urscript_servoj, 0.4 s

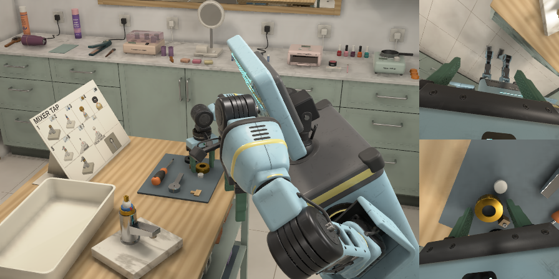R joints 116 109 -92 117 89 -86 -104, 296 -563 885, 1 1 -100, 93 37 1, 68. L joints 161 41 -81 112 -44 109 -98, 324 168 1212, 0 0 -100, 0 -100 0, 110. Torso joints 382. Base. Camera 516 1082 1825, -13 -89 -45, -99 16 -1
servoj([2.0331, 1.9097, -1.6029, 2.0444, 1.5545, -1.4929, -1.8140]) # right
rq_move(98) # right
servoj([2.8175, 0.7114, -1.4079, 1.9531, -0.7632, 1.8990, -1.7082]) # left
rq_move(0) # left
set_torso([0.382])
set_base([0.000, 0.000, 0.0000])

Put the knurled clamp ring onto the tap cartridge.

servoj([2.0326, 1.9109, -1.6032, 2.0460, 1.5534, -1.4915, -1.8133]) # right
rq_move(191) # right
set_base([0.000, 0.000, -0.0001])
